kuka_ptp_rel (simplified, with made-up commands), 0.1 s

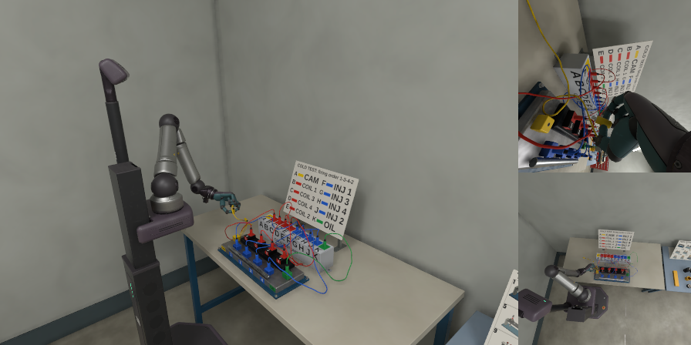R joints -57 48 -28 137 89 -47 -57, 375 -62 192, -4 -80 -59, 97 -17 16, 2, tips 19 34 106, 20 58 108, 6 45 63, -10 43 56, -22 42 51. Torso joints 806. Base. Camera -396 -1322 903, 56 76 -32, 79 -61 -4

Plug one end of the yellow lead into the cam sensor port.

PTP_REL {A1 0.42, A2 0.83, A3 0.24, A4 -0.49, A5 0.59, A6 0.02, A7 -1.00}
GRIP(0.0)
